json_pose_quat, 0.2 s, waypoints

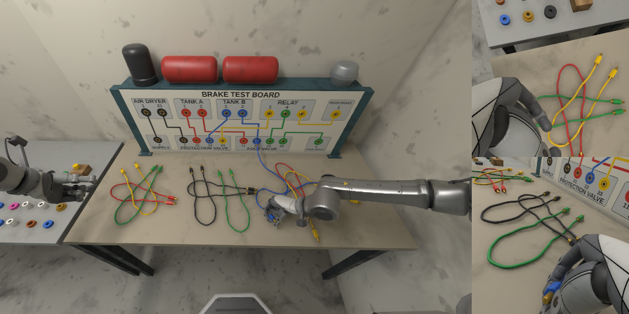R 429 -135 21, -22 30 -93, 82 57 -1, 0, tips 19 45 122, 21 55 124, 7 49 67, -11 46 60. L 463 438 223, 43 -71 -56, 0 -62 78, 12, tips 16 -31 122, 18 -71 123, 7 -47 80, -11 -43 71. Base. Head -1 47. Camera 133 -1 702, 68 -1 -73, -1 -100 0
{"right": {"position": [0.429, -0.135, 0.021], "rotation": [0.169, -0.455, -0.870, -0.085], "gripper": 0.000, "thumb": [0.019, 0.045, 0.122], "index": [0.021, 0.055, 0.124], "middle": [0.007, 0.049, 0.067], "ring": [-0.011, 0.046, 0.060]}, "left": {"position": [0.463, 0.438, 0.223], "rotation": [0.425, 0.878, 0.095, 0.197], "gripper": 0.012, "thumb": [0.016, -0.031, 0.122], "index": [0.018, -0.071, 0.123], "middle": [0.007, -0.047, 0.080], "ring": [-0.011, -0.043, 0.071]}, "base": [0.000, 0.000, 0.000], "head": [-0.011, 0.821]}

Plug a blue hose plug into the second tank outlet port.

{"right": {"position": [0.430, -0.131, 0.012], "rotation": [0.134, -0.461, -0.874, -0.074], "thumb": [0.021, 0.064, 0.113], "index": [0.023, 0.036, 0.111]}, "left": {"position": [0.464, 0.439, 0.222], "rotation": [0.425, 0.878, 0.099, 0.199]}}
